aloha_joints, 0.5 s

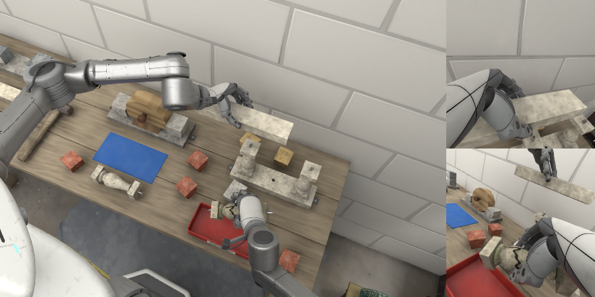R joints 33 75 -82 125 -23 -25 106, 476 -200 158, 10 33 -94, 89 40 24, 41, tips 13 19 134, 25 77 135, 6 74 136, -11 70 131. L joints 69 32 -57 88 -134 53 -90, 690 -110 334, 5 -65 -76, -100 -7 0, 52, tips 12 -12 134, 25 -81 135, 6 -81 136, -12 -81 131. Torso joints 818. Base. Camera 115 -332 1243, 43 21 -88, 46 -89 1
[1.200, 0.559, -1.001, 1.544, -2.336, 0.929, -1.565, 0.50, 0.012, -0.012, 0.134, 0.025, -0.081, 0.135, 0.006, -0.081, 0.136, -0.012, -0.081, 0.131, 0.574, 1.315, -1.438, 2.174, -0.401, -0.434, 1.847, 0.39, 0.013, 0.019, 0.134, 0.025, 0.077, 0.135, 0.006, 0.074, 0.136, -0.011, 0.070, 0.131, 0.818, 0.000, 0.000, 0.000]

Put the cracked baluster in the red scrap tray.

[1.204, 0.564, -0.999, 1.551, -2.330, 0.934, -1.564, 0.36, 0.012, -0.046, 0.127, 0.024, -0.062, 0.131, 0.006, -0.070, 0.132, -0.012, -0.077, 0.130, 0.468, 1.292, -1.381, 2.219, -0.303, -0.477, 2.052, 0.25, 0.013, 0.052, 0.125, 0.023, 0.059, 0.130, 0.007, 0.062, 0.132, -0.011, 0.067, 0.130, 0.818, 0.000, 0.000, 0.000]
